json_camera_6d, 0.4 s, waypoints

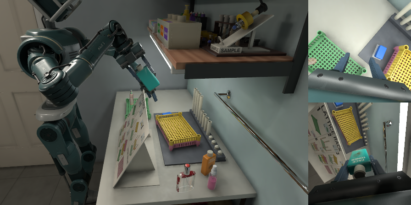R -38 -117 812, 57 72 40, 82 -54 -18, 56. L -10 -32 1301, 33 72 61, 57 36 -74, 58. Base. Camera 670, 0 -90 -44
{"right": {"position": [-0.038, -0.117, 0.812], "rotation": [-0.090, -0.433, 0.897, 0.819, -0.544, -0.181], "gripper": 0.056}, "left": {"position": [-0.010, -0.032, 1.301], "rotation": [0.751, -0.595, 0.287, 0.570, 0.365, -0.736], "gripper": 0.058}, "base": [0.000, 0.000, 0.000]}

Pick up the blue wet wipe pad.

{"right": {"position": [-0.039, -0.118, 0.812], "rotation": [-0.090, -0.433, 0.897, 0.819, -0.545, -0.181], "gripper": 0.050}, "left": {"position": [0.077, 0.025, 1.260], "rotation": [0.800, -0.595, 0.074, 0.378, 0.405, -0.833], "gripper": 0.058}, "base": [0.000, 0.000, 0.000]}
